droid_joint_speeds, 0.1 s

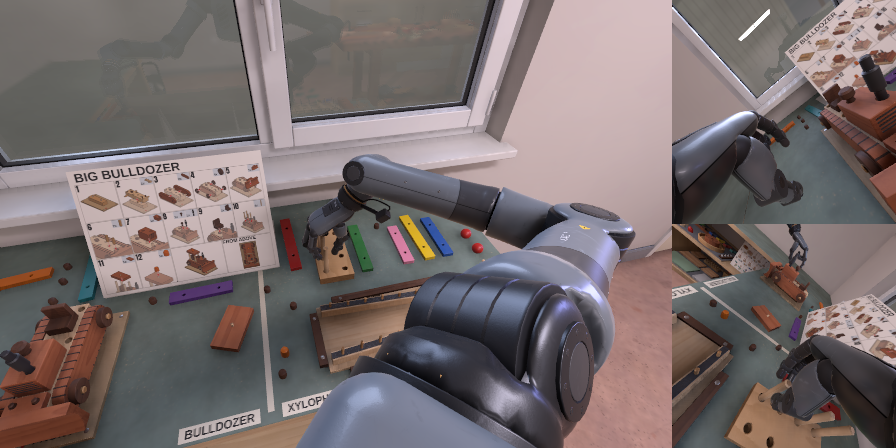R joints -36 68 27 112 100 -62 -51, 382 -487 97, 1 -1 -100, 72 69 0, 22, tips 17 28 123, 25 66 125, 6 66 124, -13 40 66. L joints 40 23 -17 73 57 -53 -28, 742 123 126, 24 -24 -94, -68 65 -34, 35, tips 17 -11 123, 27 -81 125, 6 -44 75, -13 -41 67. Torso joints 675. Base. Head -58 42. Camera 95 -71 637, 39 -63 -67, -85 -53 0

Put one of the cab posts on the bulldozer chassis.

[0.03, 0.01, -0.03, -0.04, 0.01, 0.00, -0.02, 0.84, -0.010, -0.079, 0.020, -0.001, 0.021, 0.010, 0.000, 0.021, 0.010, 0.000, 0.000, 0.030, 0.00, 0.00, 0.00, -0.01, 0.00, 0.00, 0.00, 0.63, 0.000, 0.000, 0.000, 0.000, 0.000, 0.000, 0.000, 0.000, 0.000, 0.000, 0.000, 0.000, 0.000, 0.000, 0.000, 0.00, 0.00, 0.00]
